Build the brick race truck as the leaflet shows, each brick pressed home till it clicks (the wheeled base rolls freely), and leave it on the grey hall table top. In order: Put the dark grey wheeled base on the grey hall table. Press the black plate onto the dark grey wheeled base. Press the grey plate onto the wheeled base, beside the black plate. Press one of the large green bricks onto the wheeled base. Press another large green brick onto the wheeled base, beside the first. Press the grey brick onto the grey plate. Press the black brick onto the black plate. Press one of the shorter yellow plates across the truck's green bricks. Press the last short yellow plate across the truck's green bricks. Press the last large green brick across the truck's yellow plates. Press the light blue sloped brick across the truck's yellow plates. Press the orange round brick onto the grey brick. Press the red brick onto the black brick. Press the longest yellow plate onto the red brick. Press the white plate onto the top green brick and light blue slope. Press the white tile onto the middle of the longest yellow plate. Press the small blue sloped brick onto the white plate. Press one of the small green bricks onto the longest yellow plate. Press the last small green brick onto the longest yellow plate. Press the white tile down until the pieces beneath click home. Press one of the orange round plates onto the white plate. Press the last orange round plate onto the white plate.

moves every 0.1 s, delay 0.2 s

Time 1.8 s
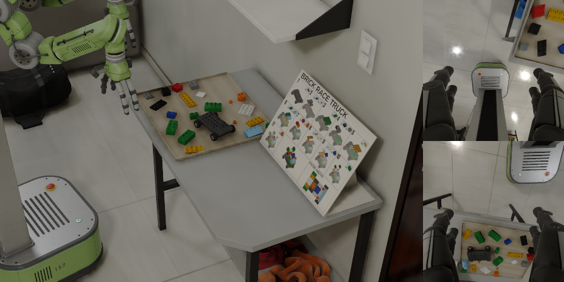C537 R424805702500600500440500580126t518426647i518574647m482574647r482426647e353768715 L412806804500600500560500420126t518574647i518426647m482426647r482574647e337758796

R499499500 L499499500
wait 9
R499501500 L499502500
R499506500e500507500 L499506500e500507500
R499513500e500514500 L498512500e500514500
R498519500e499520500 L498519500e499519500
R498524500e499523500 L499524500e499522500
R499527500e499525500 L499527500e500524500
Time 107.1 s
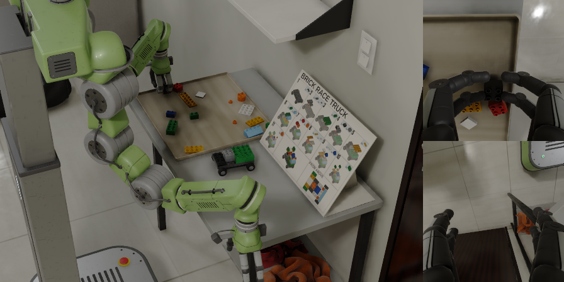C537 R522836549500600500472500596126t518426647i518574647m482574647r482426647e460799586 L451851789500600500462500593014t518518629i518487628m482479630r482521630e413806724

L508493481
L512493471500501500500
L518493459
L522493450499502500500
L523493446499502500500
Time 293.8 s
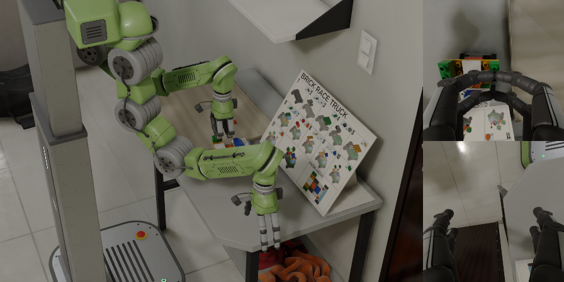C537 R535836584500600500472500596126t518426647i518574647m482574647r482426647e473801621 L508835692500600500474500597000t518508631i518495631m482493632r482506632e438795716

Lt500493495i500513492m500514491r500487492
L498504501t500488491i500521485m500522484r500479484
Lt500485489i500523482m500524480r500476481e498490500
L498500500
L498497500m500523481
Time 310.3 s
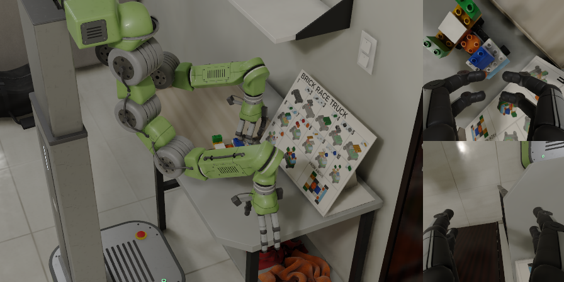C537 R535836584500600500472500596126t518426647i518574647m482574647r482426647e473801621 L532833690500600500549500587023t518520631i518480631m482480630r482519631e458784713

L492508559500497501500
L493509559501497500500
L493510559501497500500
L492511559
L492512559500498500500
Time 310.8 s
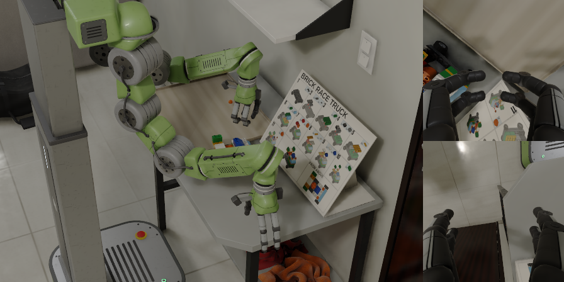C537 R535836584500600500472500596126t518426647i518574647m482574647r482426647e473801621 L528837721500600500544500590023t518520631i518480631m482480630r482520631e452788726

L492512559500497500500
L492512559501497500500
L492513559501497500500
L493513557501497500500
L494511549
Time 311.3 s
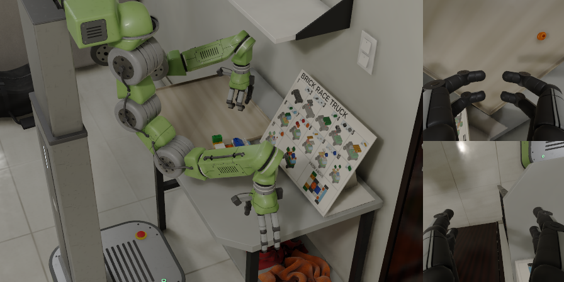C537 R535836584500600500472500596126t518426647i518574647m482574647r482426647e473801621 L524845756500600499539501592023t518520631i518480631m482480630r482520631e450790737

L495508539501498499500
L496506526
L496504515
L498501507
hold
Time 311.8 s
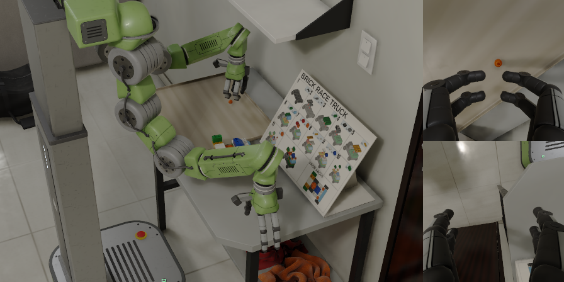C537 R535836584500600500472500596126t518426647i518574647m482574647r482426647e473801621 L522849774500600500536500593023t518520631i518480631m482480630r482520631e450790744

hold
hold
hold
L499503500500499500500
L498508500
L498514500
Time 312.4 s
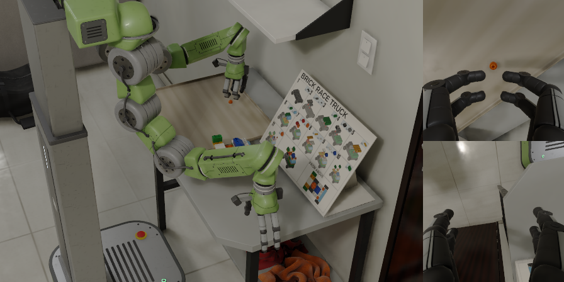C537 R535836584500600500472500596126t518426647i518574647m482574647r482426647e473801621 L522850775500600500536500593023t518520631i518480631m482480630r482520631e450790744

L499518500
L499518500
L499514500t500496500i500503500m500503500r500497500
L499508500t500494500i500505500m500505500r500495500
L499504500i500505500
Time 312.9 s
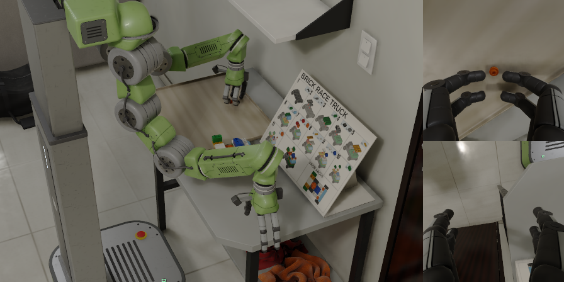C537 R535836584500600500472500596126t518426647i518574647m482574647r482426647e473801621 L521858774500600500535500594023t518520631i518480631m482480630r482520631e450792744

Lt500496500i500505500m500505500r500495500
L499500500t500497500i500505500m500505500r500495500
Lt500501500i500503500m500505500r500495500
Lt500503499i500500499m500505500r500495500
Lm500505500r500495500
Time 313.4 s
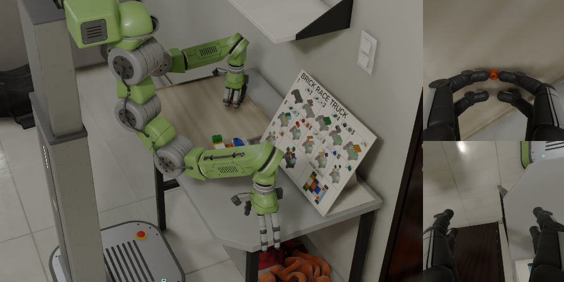C537 R535836584500600500472500596126t518426647i518574647m482574647r482426647e473801621 L521860774500600500535500594011t518514631i518486631m482487631r482513631e450793744

Lt500501500m500505500r500495500
Lm500505500r500495500
Lt500498500i500501500m500501499r500499499
Lt500495498i500505498m500504497r500496497
Lt500494500i500505501m500503500r500497500
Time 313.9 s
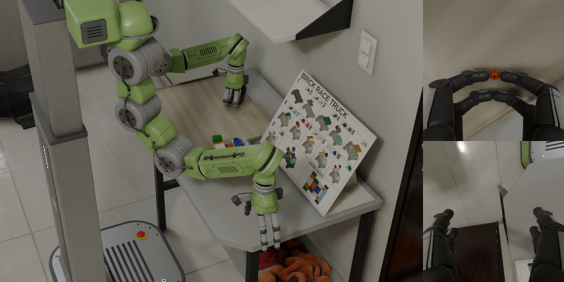C537 R535836584500600500472500596126t518426647i518574647m482574647r482426647e473801621 L521860774500600500535500594012t518515630i518487630m482493630r482507630e450793744

Lt500499500i500501500m500501500r500499500
Lt500498499i500503498m500503498r500496498
Lt500497497i500505496m500505496r500495496
L499499501t500495498i500506497m500506497r500494497
L499495501t500496499i500505498
L499491500
L499488499
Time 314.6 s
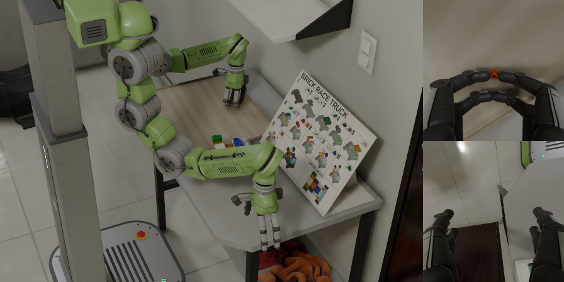C537 R535836584500600500472500596126t518426647i518574647m482574647r482426647e473801621 L521859774500600500535500594010t518513630i518487630m482494630r482506630e450793744

L499488496500498500500
L500489490500495500500
L501488480500490500500
L502486470500484500500
L503483459500478500500
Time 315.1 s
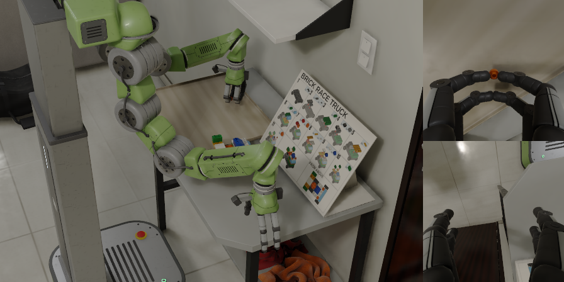C537 R535836584500600500472500596126t518426647i518574647m482574647r482426647e473801621 L522854771500600500530500595010t518513631i518487630m482494631r482506631e449792742

L503482450499474500500
L503481446499472500500
L504482445499471500500
L504483445499471500500
L504484446499471500500
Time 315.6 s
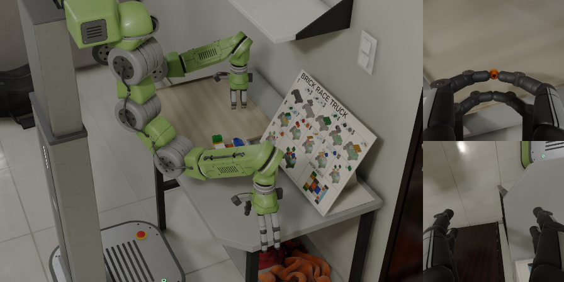C537 R535836584500600500472500596126t518426647i518574647m482574647r482426647e473801621 L524845747500600500486500599010t518513631i518487630m482494631r482506631e448793732

L503484446499471500500
L503485445499471501500
L504486445499471501500
L504487447499472500500
L503489455500476499500
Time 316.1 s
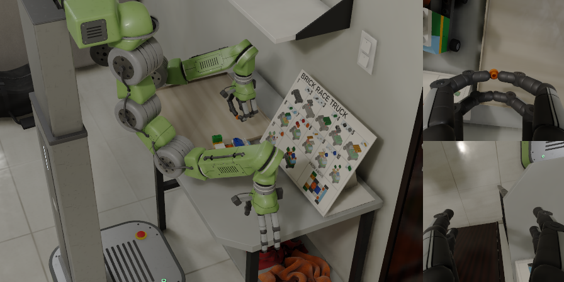C537 R535836584500600500472500596126t518426647i518574647m482574647r482426647e473801621 L527836717500600500437500578010t518513631i518487630m482494631r482506631e453792722

L501491465500481500500
L500494476499487500500
L500496486499492500500
L499499494
hold
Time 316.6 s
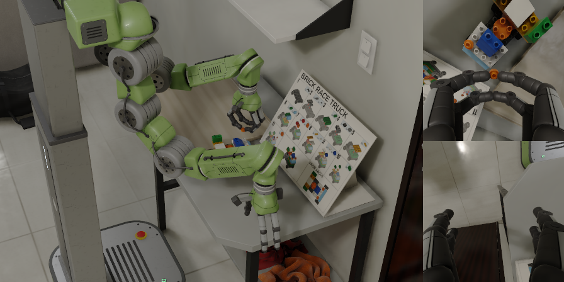C537 R535836584500600500472500596126t518426647i518574647m482574647r482426647e473801621 L528832697500600500414500551010t518513631i518487630m482494631r482506631e456790714

L499499501
hold
L499500501
L499505500500500502500
L500510500500500505500
L500512501
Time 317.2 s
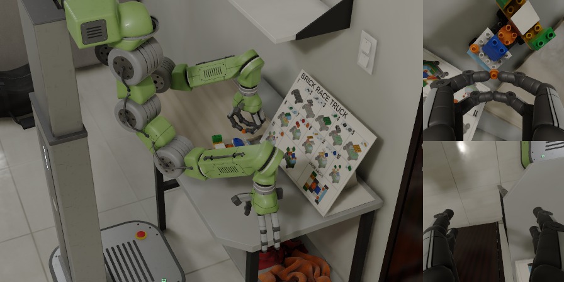C537 R535836584500600500472500596126t518426647i518574647m482574647r482426647e473801621 L528833696499600500413499550010t518513631i518487630m482494631r482506631e457790714

L499510501
L498507500500500500500
L498503500
L499502501
hold
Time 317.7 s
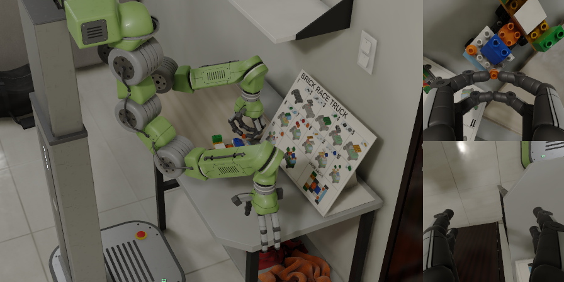C537 R535836584500600500472500596126t518426647i518574647m482574647r482426647e473801621 L529838696495600500413495550010t518513631i518487630m482494631r482506631e458790714

L499501500
L499502500
L498503500
L498504501
L498505501
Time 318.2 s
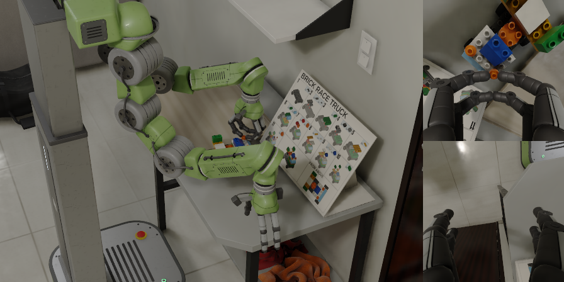C537 R535836584500600500472500596126t518426647i518574647m482574647r482426647e473801621 L529839696495600500413495550009t518513631i518487630m482494631r482506631e458790714

L498506501
hold
hold
hold
hold
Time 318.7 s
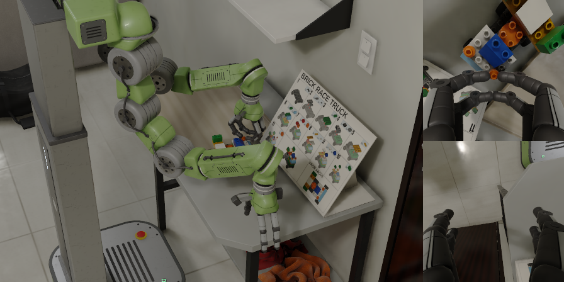C537 R535836584500600500472500596126t518426647i518574647m482574647r482426647e473801621 L529840696495600500413496550010t518513630i518487630m482494631r482506631e458791714

hold
hold
L498501501t500497499i500504499m500504498r500496498
L498499501t500499500i500501500m500501500r500499500
Lt500501500i500499500m500499500r500501500
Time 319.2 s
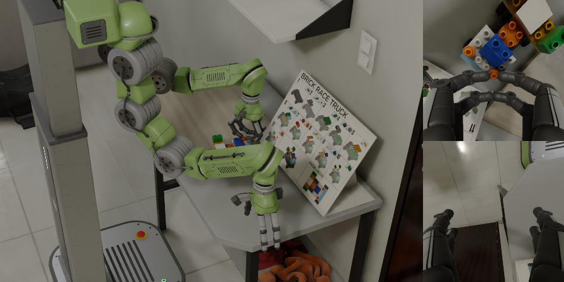C537 R535836584500600500472500596126t518426647i518574647m482574647r482426647e473801621 L529840696495600500413496550010t518513630i518487630m482494631r482506631e458791714

L499498500t500502500m500499500r500501500
Lt500503500i500498500m500498500r500502500
Lt500504500i500496500m500495499r500505499
L498499501t500506500i500493500m500489499r500512499
Lt500503500i500495500
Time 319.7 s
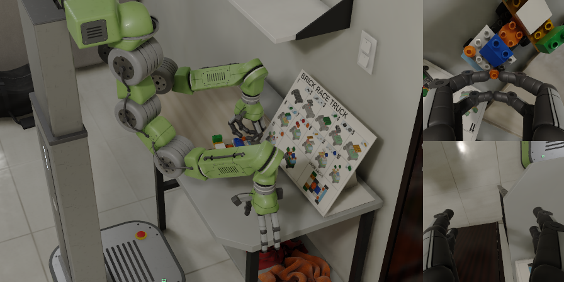C537 R535836584500600500472500596126t518426647i518574647m482574647r482426647e473801621 L529840696495600500413495550013t518515630i518486630m482492631r482508631e458791714

Li500498500m500493500r500508500e501493499
hold
Lr500501500
hold
hold
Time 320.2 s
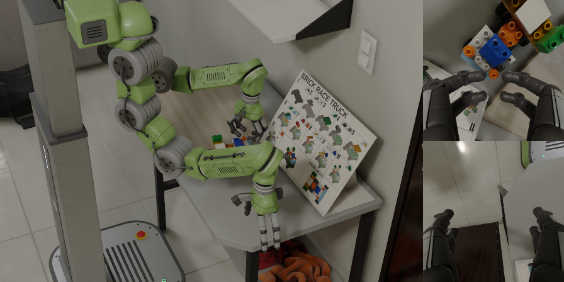C537 R535836584500600500472500596126t518426647i518574647m482574647r482426647e473801621 L529840696495600500413495550022t518519630i518481630m482482630r482519630e458790714

hold
L499495500
L499491500
L499485501
L498481500t500503500i500497500m500497500r500503500
L497482499t500509500i500492500m500491500r500509500
L496487496t500514502i500486502m500486502r500514502
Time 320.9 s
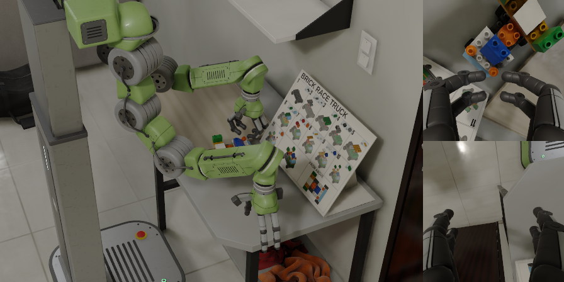C537 R535836584500600500472500596126t518426647i518574647m482574647r482426647e473801621 L529835696495600500413496550022t518519630i518481630m482482630r482519630e458788714

L493489492t500515507i500483509m500482509r500517509
L490488488t500515513i500485514m500485514r500515514
L487485483500500499500t500514514i500485514m500485514r500515514
L484482479500500498500m500491508r500509508
L482482478
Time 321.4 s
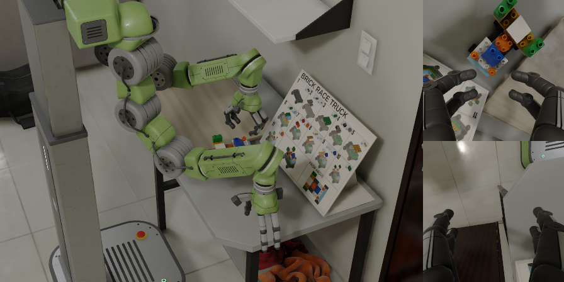C537 R535836584500600500472500596126t518426647i518574647m482574647r482426647e473801621 L526828692495600500413496550061t518539640i518461641m482461641r482539641e456786712

L482483478500500499500t500503501
L483485478t500501499
L483486478500500499500
L483486478
L483486479499500499500
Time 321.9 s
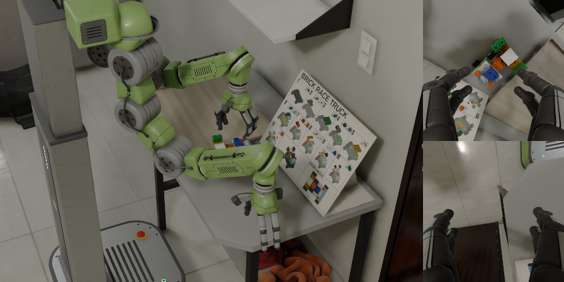C537 R535836584500600500472500596126t518426647i518574647m482574647r482426647e473801621 L517819680498600500413498550076t518546647i518454647m482454646r482546647e451783707

L485488482
L488491486500500499500
L492495490
L495497494
hold
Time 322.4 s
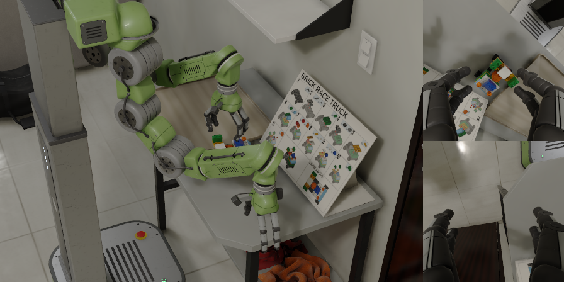C537 R535836584500600500472500596126t518426647i518574647m482574647r482426647e473801621 L510813670500600500413500550076t518546646i518454647m482454646r482546647e447779704

hold
hold
hold
hold
hold
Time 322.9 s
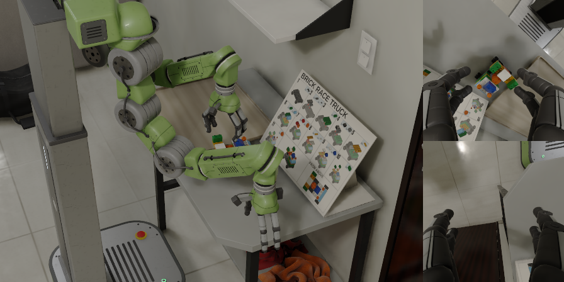C537 R535836584500600500472500596126t518426647i518574647m482574647r482426647e473801621 L510813669500600500413500550076t518546646i518454647m482454646r482546647e447779704

hold
hold
hold
hold
hold
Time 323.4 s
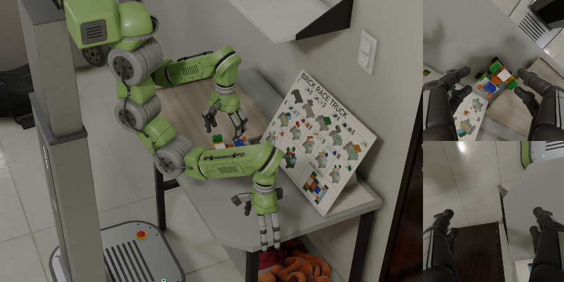C537 R535836584500600500472500596126t518426647i518574647m482574647r482426647e473801621 L510813669500600500413500550076t518546646i518454647m482454646r482546647e447779704

done
